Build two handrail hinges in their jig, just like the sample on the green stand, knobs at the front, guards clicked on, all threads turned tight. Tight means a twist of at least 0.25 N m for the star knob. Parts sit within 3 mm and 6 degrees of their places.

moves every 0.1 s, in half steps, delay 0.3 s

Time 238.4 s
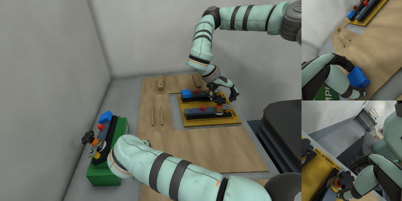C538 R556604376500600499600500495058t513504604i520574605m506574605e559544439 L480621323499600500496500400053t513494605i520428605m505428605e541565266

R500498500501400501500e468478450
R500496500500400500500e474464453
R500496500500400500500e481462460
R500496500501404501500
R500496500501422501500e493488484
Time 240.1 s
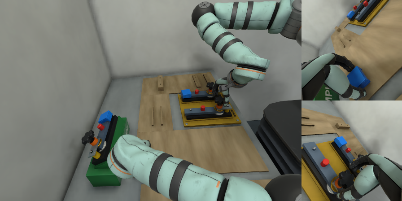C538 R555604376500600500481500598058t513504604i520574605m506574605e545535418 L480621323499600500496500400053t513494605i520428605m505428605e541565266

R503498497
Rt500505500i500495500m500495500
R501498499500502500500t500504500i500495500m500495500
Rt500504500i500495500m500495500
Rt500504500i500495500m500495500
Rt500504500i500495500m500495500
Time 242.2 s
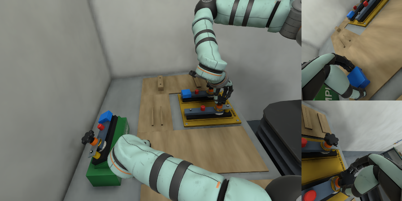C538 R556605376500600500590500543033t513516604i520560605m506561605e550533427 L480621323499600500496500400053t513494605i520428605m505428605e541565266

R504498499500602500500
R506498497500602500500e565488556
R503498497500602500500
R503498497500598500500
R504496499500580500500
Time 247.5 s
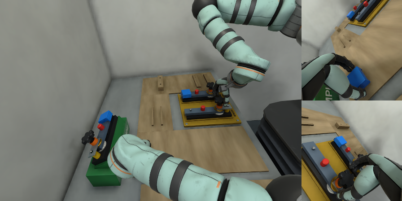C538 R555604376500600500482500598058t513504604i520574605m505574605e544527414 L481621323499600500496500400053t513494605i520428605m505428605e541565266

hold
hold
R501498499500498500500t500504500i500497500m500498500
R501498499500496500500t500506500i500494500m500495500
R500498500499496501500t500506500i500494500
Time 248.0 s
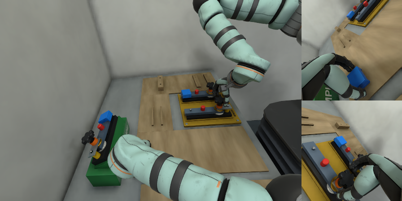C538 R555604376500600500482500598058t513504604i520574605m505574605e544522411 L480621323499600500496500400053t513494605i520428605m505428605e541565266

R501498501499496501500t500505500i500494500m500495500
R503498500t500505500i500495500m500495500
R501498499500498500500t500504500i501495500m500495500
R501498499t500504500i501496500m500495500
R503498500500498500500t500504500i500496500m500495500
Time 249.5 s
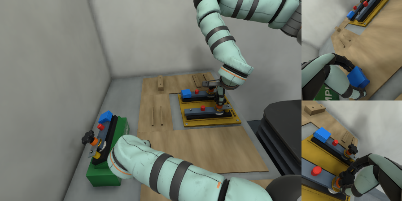C538 R555605376500600500537500593034t512516604i520562605m505562605e545521412 L480621323499600500496500400053t513494605i520428605m505428605e541565266

R506496497500602500500
R506496497499602499500e533504557
R503498497499602499500
R503496497500600500500
R503496497500600500500e551502562
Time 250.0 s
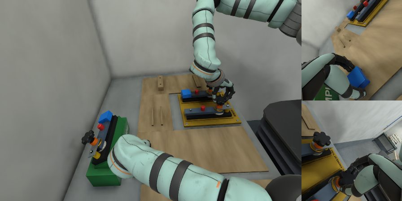C538 R556605376500600500598500520033t513516604i520562605m506561605e550521424 L480621323499600500496500400053t513494605i520428605m505428605e541565266

R503498497500602500500
R501498496500602500500e561492555
R501496496500598500500
R501496496499580501500
R501496496497558500500e532490519
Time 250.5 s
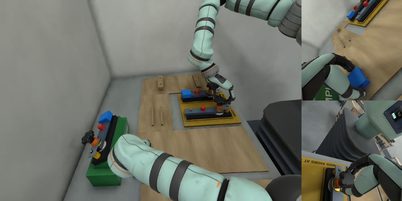C538 R556605375500600500571500430033t512516604i520562605m506561605e564521441 L480621323499600500496500400053t513494605i520428605m505428605e541565266

R501496496499530499500
R503496497500508500500
R503496497
hold
Rt502517496i499492499m499493498
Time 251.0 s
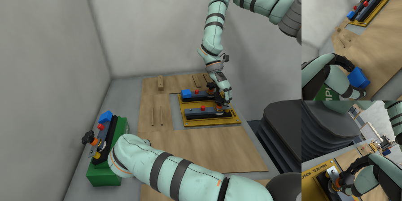C538 R556605375500600499523499403033t512516604i520562605m506561605e576518449 L480621323499600500497500400053t513494605i520428605m505428605e541565266

Rt501506499i500497499m500497499
Rt500499500i500501500m500501500
Rt500499500i500501500m500501500
Rt500499500i500502500m500502500
Rt500499500i500502500m500502500
Rt500495500i500506500m500506500
Rt500489499i500510500m500510500
Rt500491500i500508500
Rt500495500
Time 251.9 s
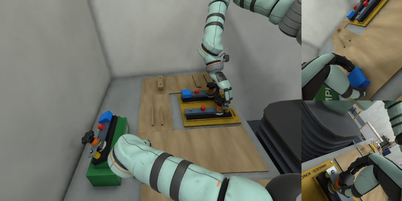C538 R556605375500600499523499403040t512513604i520565605m506564605e576518449 L480621323499600500496500400053t513494605i520428605m505428605e541565266

Rt500499500
Rt500501500
R501498499500496500500
R501496499500478500500
R504496499499456499500
R503496500496430499500
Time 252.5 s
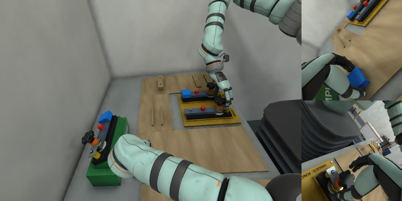C538 R556605375500600499523499403057t512504604i520574605m506574605e576518449 L480621323499600500496500400053t513494605i520428605m505428605e541565266

R503498500494408497500e441516462
R503498500493398498500
R503496500492398500500e437508444
R501496501493398501500
R501496501496398504500
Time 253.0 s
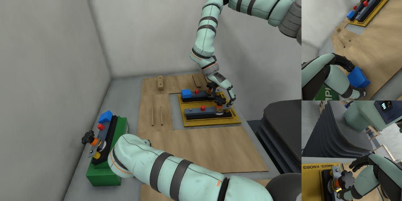C538 R556605375502600497568496427057t512504604i520574605m506574605e567522444 L481621323499600500497500400053t513494605i520428605m505428605e541565266

R501498501497398506500e453498437
R501498501496398507500
R500498500496398507500
R500498500498398507500e473496451
R500496500500398508500
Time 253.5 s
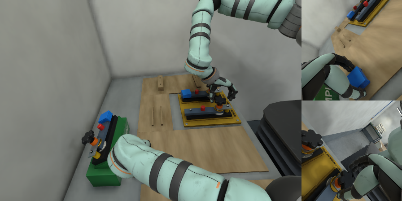C538 R556605376505600494599496516057t512504604i520574605m506574605e553523429 L480621323499600500496500400053t513494605i520428605m505428605e540565266

R500496500500398508500
R500498500503398509500
R501498499503402509500
R501496499503420506500
R501496499503444506500
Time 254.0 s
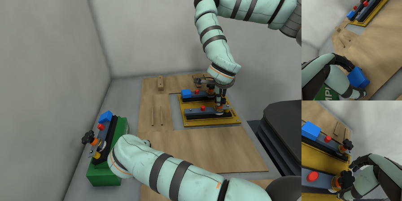C538 R555605376504600496541502591057t512504604i520574605m506574605e546523416 L480621323499600500496500400053t513494605i520428605m505428605e541565266

R501498499501472504500
R503498500500492500500
hold
hold
Rt500503500i500496500m499497500
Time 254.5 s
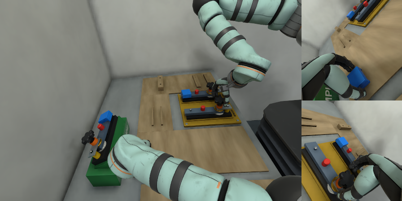C538 R555605376500600500477500597057t512504604i520574605m506574605e544524412 L480621323499600500496500400053t513494605i520428605m505428605e541565266

R501498499500502500500t500506500i500494500m499495500
R501498499500504500500i500494500m500495500
Rt500505500i500494500m500495500
R503498500t500505500i500495500m500495500
R503498500501502501500i500495500m500495500
Rt500504500i500495500m500495500
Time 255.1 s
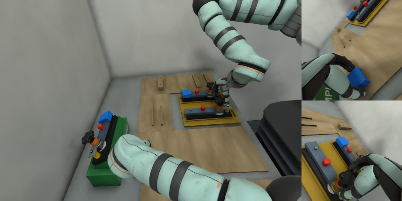C538 R555605376500600499478501598048t512509604i520568605m505570605e544524412 L480621323499600500496500400053t513494605i520428605m505428605e541565266

R501498499t501500500i500496500m500495500
Rt500499500i500501500m500495500
R501498499500504500500t501504500i500499500m500499500
R503498500500524500500t501515498i499494499m500495498
R504498499500546500500t502524495i499489498m500491497
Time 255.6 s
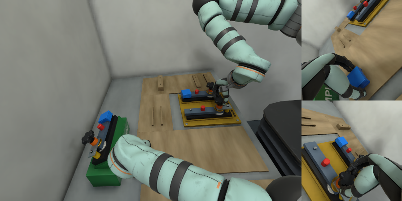C538 R555605376500600500479500598037t512513604i520562605m505563605e544524411 L480621323499600500496500400053t513494605i520428605m505428605e541565266

R504498499500574500500t502522495
R504498501500598500500t502516497i499492499m499493498
R506498500500608500500t502516497m499492498
R504498499500608500500t502519495i499490498m499491497
R504498499499608501500t502522494i499489497m500490497
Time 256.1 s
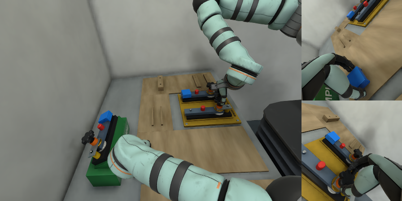C538 R555605376500600500514500599034t512516604i520562605m506562605e544522411 L480621323499600500497500400053t513494605i520428605m505428605e541565266

R504498499499608501500i499488497
R504498499499608499500t502522494
R504496496499606499500m499490497e540502564
R504498496500606500500
R503498497500608500500
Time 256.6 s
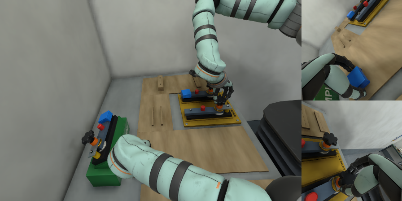C538 R556605376500600500592500539033t513516604i520562605m506562605e550522423 L480621323499600500496500400053t513494605i520428605m505428605e541565266

R503498497500608500500e560498565
R501498496500608500500
R501498496500608500500e566490551
R501498496499602501500
R500498497499584501500
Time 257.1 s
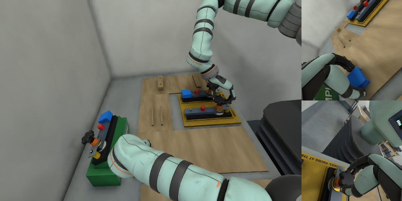C538 R556605375500600500580500440033t512516604i520561605m505561605e564522441 L480621323499600500497500400053t513494605i520428605m505428605e541565266

R500496497500560500500e524480508
R501496496500532500500
hold
hold
hold
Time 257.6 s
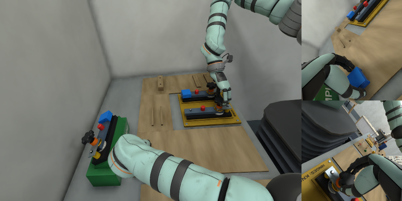C538 R555605375500600500508500400033t512516604i520561605m505562605e578518450 L481621323499600500497500400053t513494605i520428605m505428605e541565266

Rt502517497i499492499m500492498
Rt501506499i500497499m500497499
Rt500499500i500501500m500501500
Rt500499500i500501500
Rt500499500i500502500m500502500
Rt500499500i500503500m500503500
Rt500495500i500506500m500506500
Rt500490499i500510500m500510500
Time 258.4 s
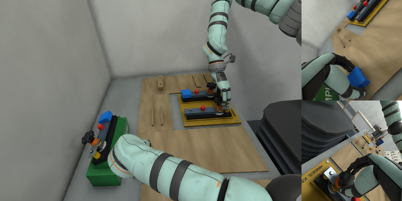C538 R555605375500600500504500400038t512513604i520563605m505563605e578517450 L480621323499600500496500400053t513494605i520428605m505428605e541565266

Rt500491500
Rt500495500
Rt501499500
hold
R501498499500496500500
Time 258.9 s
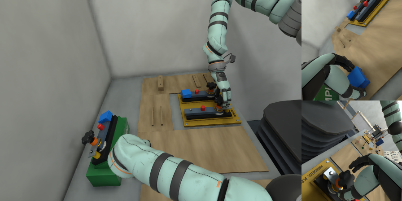C538 R555605375500600500504500400057t512504604i520573605m505573605e579517450 L480621323499600500496500400053t513494605i520428605m505428605e541565266

R503498500500478500500
R504496499499456499500
R504496499494430497500
R503496500493408496500e444524471
R503496500493398498500
R501496499493398501500e432514446
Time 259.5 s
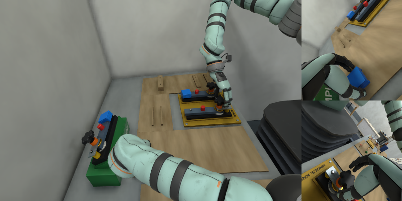C538 R556605375500600499521499402057t513504604i520574605m505574605e577520450 L481621323499600500497500400053t513494605i520428605m505428605e541565266

R503498500493398501500
R503498503494396503500e439504437
R503498503494396506500
R501498501496398507500
R501498501498398507500e459494437
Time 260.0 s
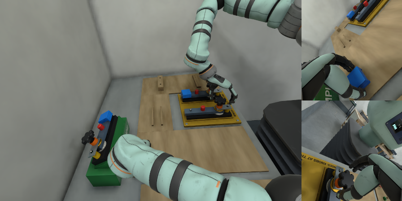C538 R556605375505600494591493459057t513504604i520574605m505574605e561525439 L480621323499600500496500400053t513494605i520428605m505428605e541565266

R500496500500398508500
R500496500500398508500
R500498500500400508500
R500498500501400510500
R500496500503402509500
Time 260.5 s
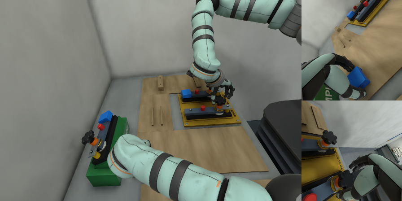C538 R556605376505600495584499554057t513504604i520574605m505574605e549524423 L480621323499600500496500400053t513494605i520428605m505428605e541565266

R501496499503420506500
R501498499504444504500
R501498499503470503500
hold
hold
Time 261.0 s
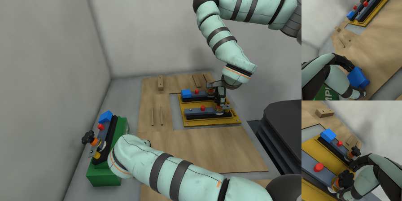C538 R555605376501600499510501600057t513504604i520574605m505574605e545524413 L480621323499600500496500400053t513494605i520428605m505428605e541565266

hold
Rt500507500i500494500m500495500
hold
R501498501500502500500t500506500i500494500m500495500
Rt500505500i500495500m500495500
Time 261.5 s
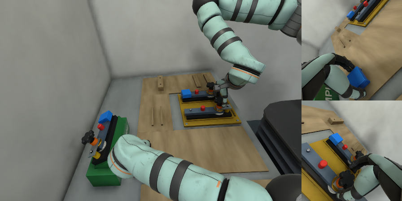C538 R555605376500600500496500600057t513504604i520574605m505574605e544524412 L480621323499600500496500400053t513494605i520428605m505428605e541565266

Rt500504500i500495500m500495500
Rt499504500i500495500m500495500
Rt500499500i500495500m500495500
Rt500499500i500495500m500495500
Ri500501500m500495500
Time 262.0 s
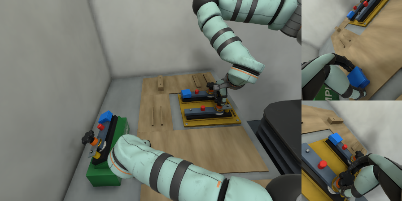C538 R555605376500600500497500600040t513512604i520564605m505565605e544524412 L480621323499600500496500400053t513494605i520428605m505428605e541565266

R501498499500504500500t500509499i499497499m500497499
R503498497500522500500t501519497i499492498m500494497
R504498499500544500500t502526494i498488497m500490496
R504498499500572500500t502516497i499492499m500492498
R504498499500592500500
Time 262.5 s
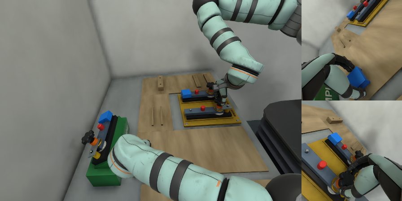C538 R555605376500600500501500600036t512513604i520562605m505562605e544524412 L480621323499600500496500400053t513494605i520428605m505428605e541565266

R506498500500600500500t502514498
R506498500500602500500t502516497i499490498m499491497
R504498499500602500500t502519496i499489498m499490497
R503498497500602500500t502522494i499488497
R504498496500602500500t501520495i499490497m499491497
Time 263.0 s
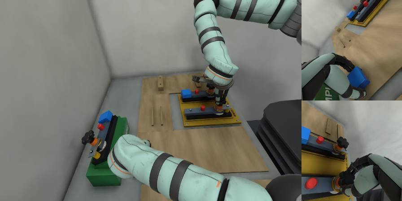C538 R556605376500600500571500571034t513515604i520562605m506561605e546523416 L480621323499600500496500400053t513494605i520428605m505428605e541565266

R503498497500602500500t501517497i499491498m499492498e540500559
R503498497500602500500t501515497i499492498m499493498
R501498496499602501500t501516497
R501498496499602501500t502518496i499490498m500492497e558498561
R501498496500602500500t501521495i499489498m500490497
